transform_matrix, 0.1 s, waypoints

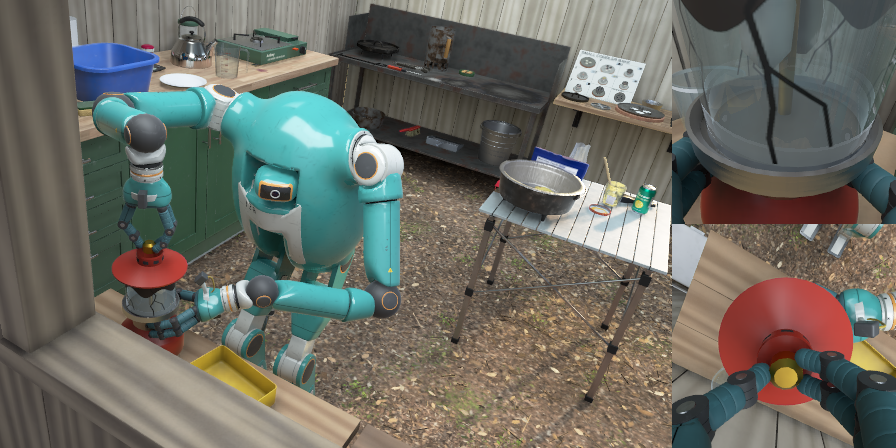R 526 -25 273, 0 -1 -100, -54 84 0, 18, tips 0 -18 146, 12 17 146, -12 17 146. L 517 -16 87, 62 -74 -26, -77 -64 0, 74, tips 0 44 145, 12 -45 147, -12 -49 147. Base. Camera 1249 728 912, -79 -38 -48, -49 86 13
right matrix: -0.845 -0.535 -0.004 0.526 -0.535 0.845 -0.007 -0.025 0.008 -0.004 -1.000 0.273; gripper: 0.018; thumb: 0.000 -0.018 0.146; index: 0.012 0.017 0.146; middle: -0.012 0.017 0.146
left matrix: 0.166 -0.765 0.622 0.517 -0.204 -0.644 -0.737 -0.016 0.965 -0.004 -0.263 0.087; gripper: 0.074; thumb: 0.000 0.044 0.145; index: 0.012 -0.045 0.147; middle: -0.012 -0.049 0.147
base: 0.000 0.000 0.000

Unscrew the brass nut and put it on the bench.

right matrix: -0.320 -0.947 -0.003 0.526 -0.947 0.320 -0.007 -0.023 0.008 0.001 -1.000 0.274; gripper: 0.004; thumb: 0.000 -0.005 0.140; index: 0.012 0.007 0.143; middle: -0.012 0.009 0.143
left matrix: 0.169 -0.766 0.620 0.517 -0.204 -0.643 -0.739 -0.017 0.964 -0.001 -0.265 0.086; gripper: 0.060; thumb: 0.000 0.022 0.142; index: 0.012 -0.025 0.145; middle: -0.012 -0.032 0.146
